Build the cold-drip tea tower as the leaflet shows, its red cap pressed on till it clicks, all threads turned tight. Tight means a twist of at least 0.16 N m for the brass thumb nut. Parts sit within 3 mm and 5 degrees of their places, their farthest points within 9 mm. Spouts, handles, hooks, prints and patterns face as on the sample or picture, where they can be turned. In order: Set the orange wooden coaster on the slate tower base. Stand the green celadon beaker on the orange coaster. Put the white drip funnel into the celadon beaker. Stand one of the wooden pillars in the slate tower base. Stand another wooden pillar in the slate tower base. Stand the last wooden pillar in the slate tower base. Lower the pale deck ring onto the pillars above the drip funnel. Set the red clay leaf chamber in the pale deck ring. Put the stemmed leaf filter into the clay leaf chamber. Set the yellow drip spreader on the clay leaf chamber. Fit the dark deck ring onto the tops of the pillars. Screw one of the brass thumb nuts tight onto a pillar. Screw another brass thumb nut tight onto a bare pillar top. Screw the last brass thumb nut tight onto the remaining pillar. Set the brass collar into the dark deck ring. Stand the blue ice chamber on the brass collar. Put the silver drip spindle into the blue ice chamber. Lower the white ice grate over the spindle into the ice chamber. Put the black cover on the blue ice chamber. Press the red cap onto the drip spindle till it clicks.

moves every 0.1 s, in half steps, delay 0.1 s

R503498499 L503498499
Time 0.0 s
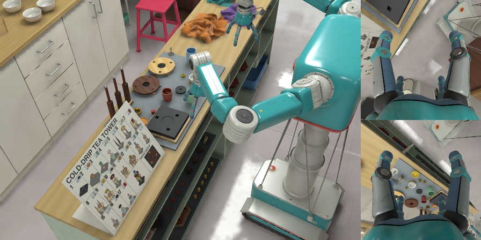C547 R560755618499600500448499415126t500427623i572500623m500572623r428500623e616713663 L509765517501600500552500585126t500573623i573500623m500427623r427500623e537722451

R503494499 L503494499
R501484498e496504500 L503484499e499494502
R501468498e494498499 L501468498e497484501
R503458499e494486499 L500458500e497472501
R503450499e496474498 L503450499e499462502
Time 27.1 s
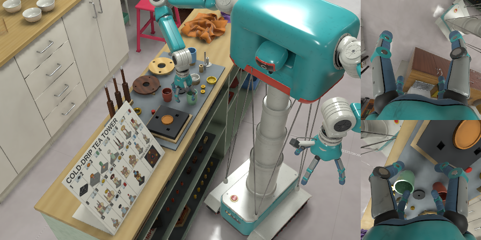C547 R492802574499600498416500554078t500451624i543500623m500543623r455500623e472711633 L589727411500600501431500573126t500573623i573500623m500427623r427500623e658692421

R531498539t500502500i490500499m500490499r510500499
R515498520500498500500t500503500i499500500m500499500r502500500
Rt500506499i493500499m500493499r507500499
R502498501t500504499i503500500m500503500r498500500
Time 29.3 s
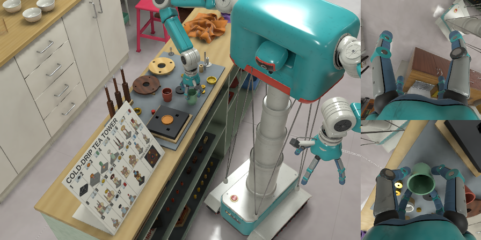C547 R500810583500600499414501551057t500465623i535500623m500535623r464500623e474715637 L589727411500600501431500573126t500573623i573500623m500427623r427500623e658692421

Rt500506500i495500500m500495500r505500500
Rt500500499i500500499m500500499r505500500
Rt500505499i494500499m500494499r505500499
Rt500512496i484500495m500484495r514500496
Rt500518493i475500491m500475491r522500491
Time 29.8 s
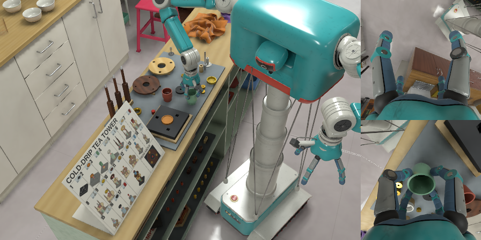C547 R500810583500600499414501551049t500470624i532500623m500532623r469500623e474715637 L589727411500600501431500573126t500573623i573500623m500427623r427500623e658692421

Rt500519492i474500489m500474489r525500489
R502486501r524500490
R502462501
R490444489i475500490
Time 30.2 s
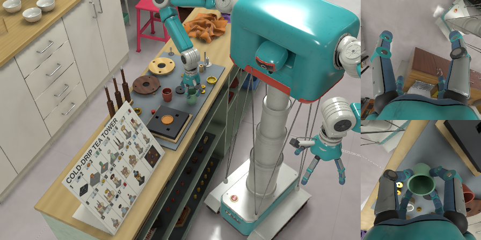C547 R500808583501600499414501550048t500471623i531500623m500531623r470500623e474714637 L589727411500600501431500573126t500573623i573500623m500427623r427500623e658692421

R473438467
R455450443
R440472426
R432486416e474508439
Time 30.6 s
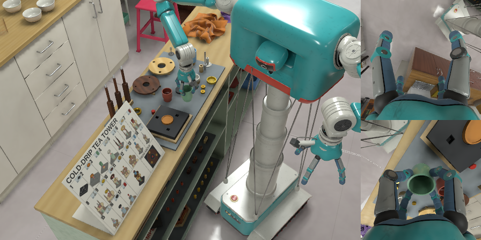C547 R491797573500600499414501550048t500471623i531500623m500531623r470500623e471708632 L589727411500600501431500573126t500573623i573500623m500427623r427500623e658692421

R430490415e475510432
R432490416
R435490418
R445496431
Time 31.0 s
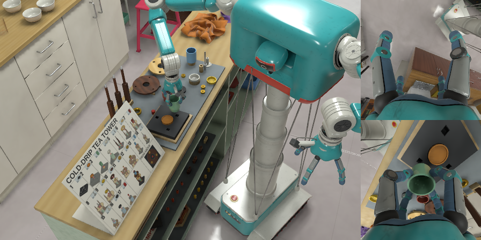C547 R478796557501600499414501550048t500471623i531500623m500531623r470500623e467709622 L589727411500600501431500573126t500573623i573500623m500427623r427500623e658692421

R461510453
R480514476
R492508492
R500500500
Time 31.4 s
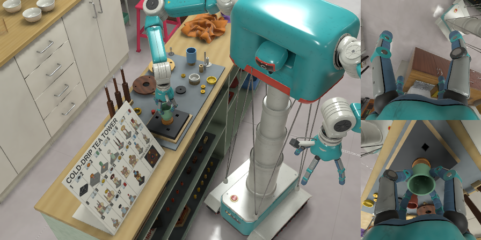C547 R470798548501600499414501550048t500471623i531500623m500531623r470500623e465713613 L589727411500600501431500573126t500573623i573500623m500427623r427500623e658692421

hold
hold
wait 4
R503504499500502500500
R503512499
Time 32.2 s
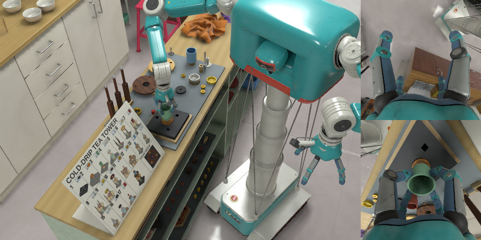C547 R470798548500600499414501550048t500471623i531500623m500531623r470500623e465713613 L589727411500600501431500573126t500573623i573500623m500427623r427500623e658692421

R503516499
R502514501
R502508501
hold
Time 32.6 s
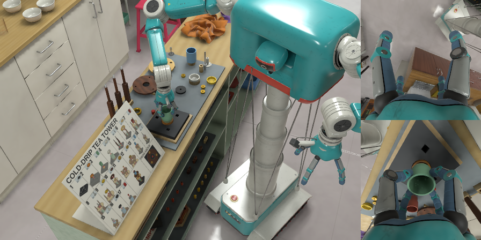C547 R471802547500600499414501551048t500471623i531500623m500531623r470500623e465716612 L589727411500600501431500573126t500573623i573500623m500427623r427500623e658692421

hold
Rt500509497i487500496m500487496r513500496
Rt500499500i499500500m500499500r501500500
Rt500499500i501500500m500501500r499500500
Rt500498500i502500500m500502500r497500500
Rt500497500i503500500m500503500r497500500
Rt500491500i508500500m500508500r492500500
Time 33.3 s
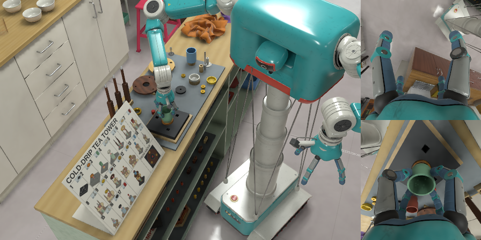C547 R471802547500600499414501551053t500468623i533500623m500534623r467500623e465716612 L589727411500600501431500573126t500573623i573500623m500427623r427500623e658692421

Rt500491500i508500500m500508500r492500500
Ri506500500m500505500r494500500
hold
Ri501500500
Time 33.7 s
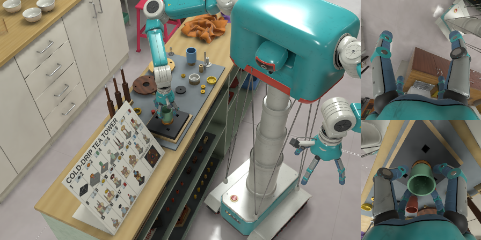C547 R471802547500600499414501551068t500459623i540500623m500541623r460500623e465716612 L589727411500600501431500573126t500573623i573500623m500427623r427500623e658692421

R500484500
R500464500
R500448504
R504442511e496460514
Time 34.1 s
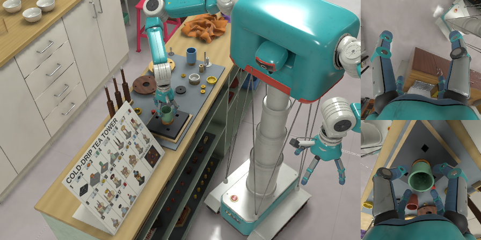C547 R471798547500600499414501551069t500459623i541500623m500541623r460500623e465714613 L589727411500600501431500573126t500573623i573500623m500427623r427500623e658692421

R512458529
R523490553
R534516578
R540522589
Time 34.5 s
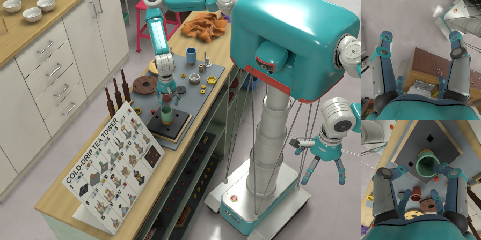C547 R475793558500600499414501551069t500459623i541500623m500541623r460500623e467707622 L589727411500600501431500573126t500573623i573500623m500427623r427500623e658692421

R542524594
R542524594
R540524594
R540524594502500501500
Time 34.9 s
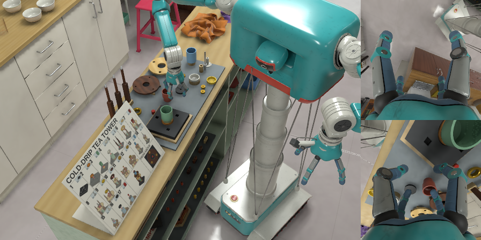C547 R483798575500600499414501551069t500459623i541500623m500541623r460500623e471705633 L589727411500600501431500573126t500573623i573500623m500427623r427500623e658692421

R543524593
R543524593
R540524594
R540526594
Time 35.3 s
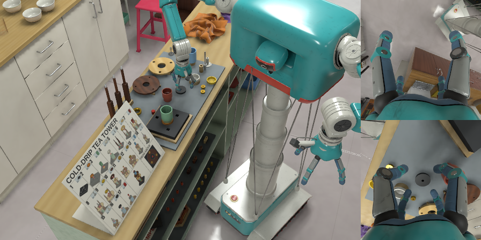C547 R492804595500600500414500551069t500459623i541500623m500541623r460500623e477701644 L589727411500600501431500573126t500573623i573500623m500427623r427500623e658692421

R542526594
R543524593e525486528
R537520581499500502500e517486521
R528514562
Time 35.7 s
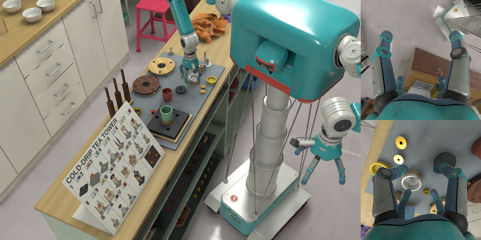C547 R500809614500600499414500551069t500459623i541500623m500541623r460500623e484697652 L589727411500600501431500573126t500573623i573500623m500427623r427500623e658692421

R516508538
R506502516
hold
R500498500
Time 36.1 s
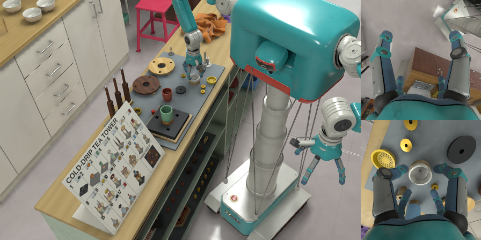C547 R503811621499600499414500551069t500459623i541500623m500541623r460500623e486696654 L589727411500600501431500573126t500573623i573500623m500427623r427500623e658692421

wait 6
R500500500
hold
hold
hold
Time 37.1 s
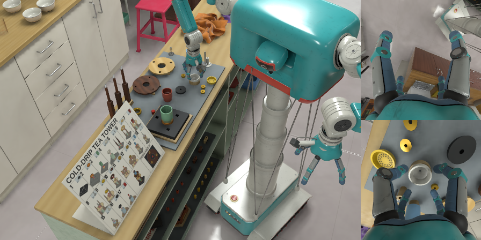C547 R503812621499600499414500551069t500459623i541500623m500541623r460500623e486696654 L589727411500600501431500573126t500573623i573500623m500427623r427500623e658692421

R500510500
R502524501499498497500
R502530501
R502526501
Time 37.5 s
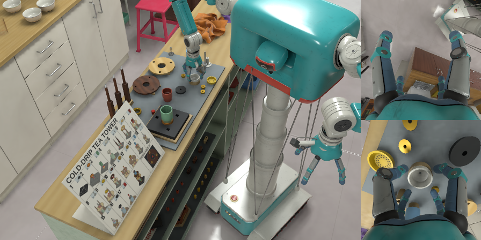C547 R503815621500600499414501551069t500459623i541500623m500541623r460500623e485699654 L589727411500600501431500573126t500573623i573500623m500427623r427500623e658692421

R503514499
hold
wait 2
Rt500505500i495500500m500495500r505500500
hold
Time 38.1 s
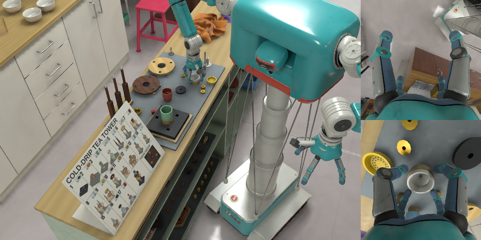C547 R503818621500600499414501551069t500459623i541500623m500541623r460500623e485703653 L589727411500600501431500573126t500573623i573500623m500427623r427500623e658692421

Rt500505500i495500500m500495500
Rt500505500i495500500m500495500r505500500
Rt500505500i495500500m500495500r505500500
Rt500505500i495500500m500495500r505500500
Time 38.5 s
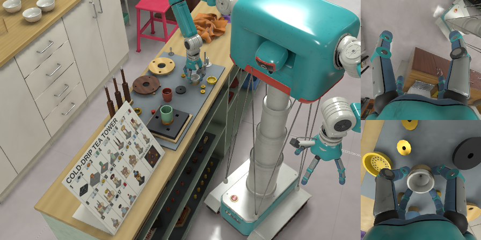C547 R504818621500600499414501551058t500464623i536500623m500536623r464500623e485702653 L589727411500600501431500573126t500573623i573500623m500427623r427500623e658692421

Rt500505500i495500500m500495500r505500500
Rt500501500i498500500m500499500r500500501
Rt500507498i491500498m500491498r509500498
Rt500513495i481500493m500481493r519500493
Rt500518493i474500489m500474489r526500489
hold
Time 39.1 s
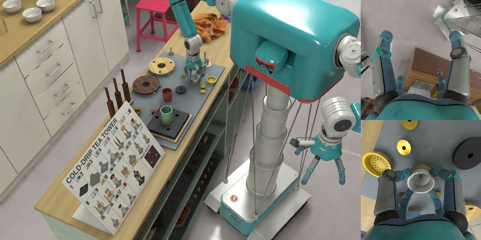C547 R503818621500600499414501551049t500469623i531500623m500531623r469500623e485702653 L589727411500600501431500573126t500573623i573500623m500427623r427500623e658692421

R500490500i476500490
R500472500m500476490
R500454500
R502442501
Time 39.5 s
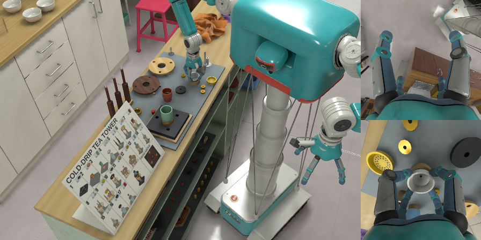C547 R503814621500600499414501551048t500470623i531500623m500531623r469500623e485700654 L589727411500600501431500573126t500573623i573500623m500427623r427500623e658692421

R501428498
R499410493
R494420489
R493456486
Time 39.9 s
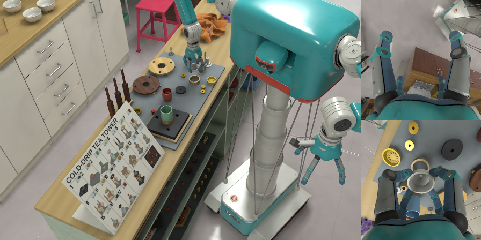C547 R503798620500600499414501551048t500470623i531500623m500531623r469500623e488685655 L589727411500600501431500573126t500573623i573500623m500427623r427500623e658692421

R491484485
R493492486
R494490484
R494490484
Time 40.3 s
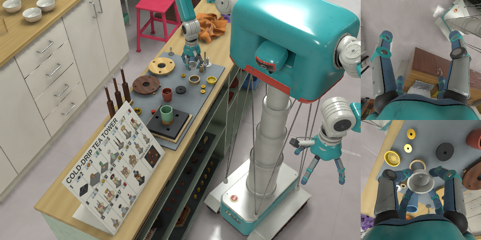C547 R502794617500600499414501551048t500470623i531500623m500531623r469500623e489680654 L589727411500600501431500573126t500573623i573500623m500427623r427500623e658692421

R494490484e494498489
R494490484e493498486
R491490481e491498485
R490488478
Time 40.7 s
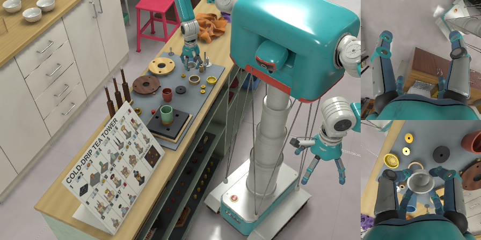C547 R500793614500600499414501551048t500470623i531500623m500531623r469500623e488680654 L589727411500600501431500573126t500573623i573500623m500427623r427500623e659691421

R487484468
R473486441
R460490415
R458494406e440522431
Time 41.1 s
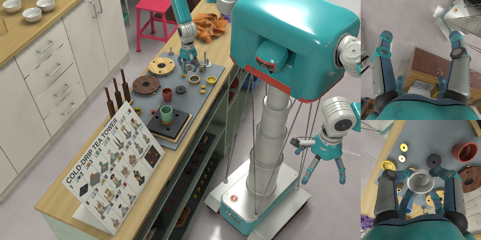C547 R497791605500600498414501551048t500470623i531500623m500531623r469500623e484680649 L589727411500600501431500573126t500573623i573500623m500427623r427500623e658692421

R458494401e449528432
R460494405e455526433
R460494406e458518430
R458494406
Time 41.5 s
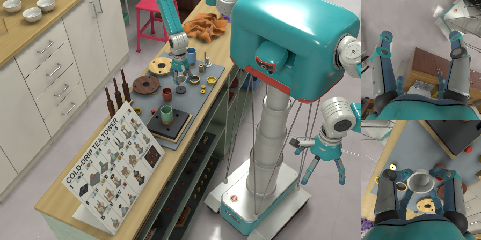C547 R487791584501600499414501551048t500470623i531500623m500531623r469500623e473685635 L589727411500600501431500573126t500573623i573500623m500427623r427500623e658692421

R457494403
R458494406
R459494408
R461494409
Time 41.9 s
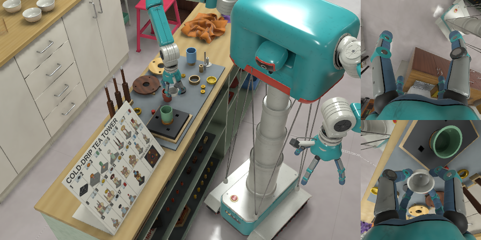C547 R477790562501600499414501551048t500470623i531500623m500531623r469500623e464688614 L589727411500600501431500573126t500573623i573500623m500427623r427500623e658692421

R462496416e488504423
R474506439e492506438
R485516465e495516465
R495512487
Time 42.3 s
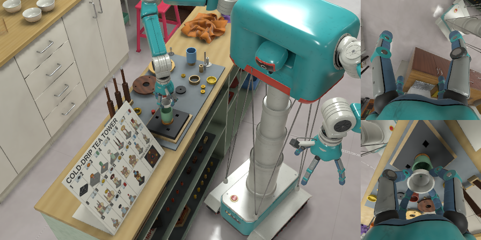C547 R471791548501600499414501550048t500470623i531500623m500531623r469500623e462689603 L589727411500600501431500573126t500573623i573500623m500427623r427500623e658692421

hold
hold
hold
hold
hold
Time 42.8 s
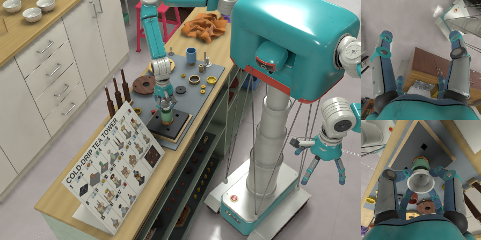C547 R471792547501600499414501550048t500470623i531500623m500531623r469500623e462691601 L589727411500600501431500573126t500573623i573500623m500427623r427500623e658692421

hold
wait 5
R504506502500502500500
R504514502
R504518502
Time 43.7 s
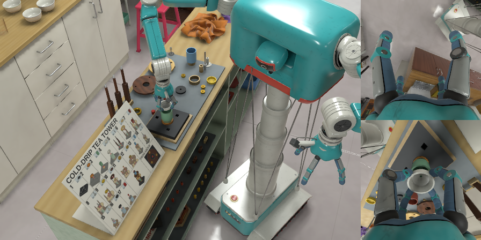C547 R471793548501600499414501551048t500470623i531500623m500531623r469500623e462691601 L589727411500600501431500573126t500573623i573500623m500427623r427500623e658692421

R502516501
R502516501
R502514501
R501508503
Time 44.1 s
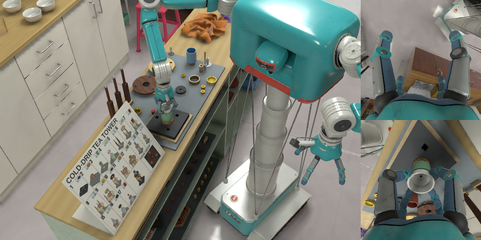C547 R471797547501600499414501551048t500470623i531500623m500531623r469500623e462694600 L589727411500600501431500573126t500573623i573500623m500427623r427500623e658692421

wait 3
Rt500513496i482500494m499482494r519500493
Rt500504499i494500499m500494499r507500499
R500498500t500499500i501500500m500501500r499500500
Rt500498500i502500500m500502500r498500500
Rt500497500i503500500m500503500r497500500
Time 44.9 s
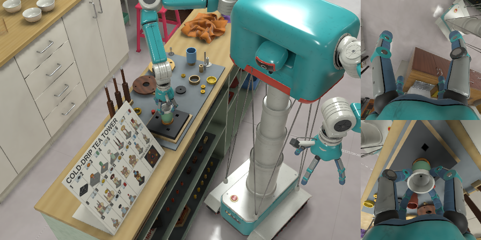C547 R471798548501600499414501551050t500468623i532500623m500532623r468500623e462695600 L589727411500600501431500573126t500573623i573500623m500427623r427500623e658692421

R502498501t500496500i504500500m500504500r496500500
Rt500494500i505500500m500505500r494500500
Rr495500500
Ri503500500m500503500
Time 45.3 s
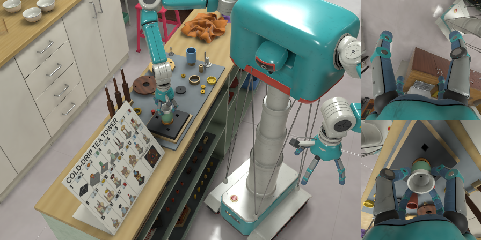C547 R471798548501600499414501551058t500464623i536500623m500536623r464500623e462695600 L589727411500600501431500573126t500573623i573500623m500427623r427500623e658692421

hold
R500494500
R501476503
R499454502
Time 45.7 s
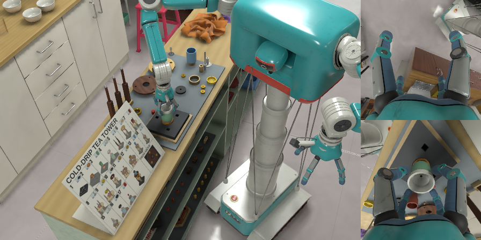C547 R471797548501600499414501551064t500461623i538500623m500538623r461500623e462695600 L589727411500600501431500573126t500573623i573500623m500427623r427500623e658692421

R492440508
R480434515
R461438531e511456546
R442444545
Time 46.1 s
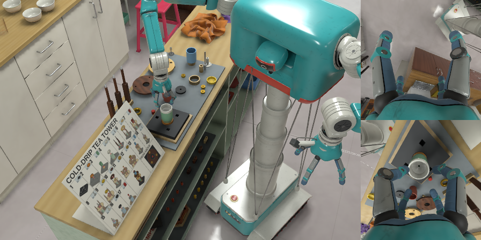C547 R468785550501600499414501551064t500461623i538500623m500538623r461500623e463688606 L589727411500600501431500573126t500573623i573500623m500427623r427500623e658692421

R431446553
R429446554
R429446554
R429446554
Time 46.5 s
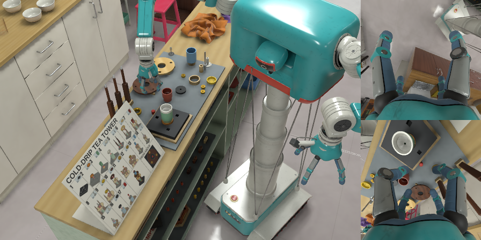C547 R453774561501600498414501551064t500461623i538500623m500538623r461500623e467681618 L589727411500600501431500573126t500573623i573500623m500427623r427500623e658692421

R429444554502500501500
R430444552
R430446552
R430446552e512486518
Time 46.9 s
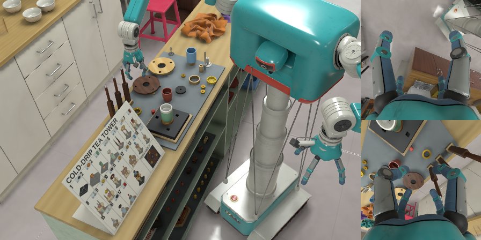C547 R438763572500600499414501551064t500461623i538500623m500538623r461500623e471678628 L589727411500600501431500573126t500573623i573500623m500427623r427500623e658692421

R429452554
R434464552
R456496536
R479524517
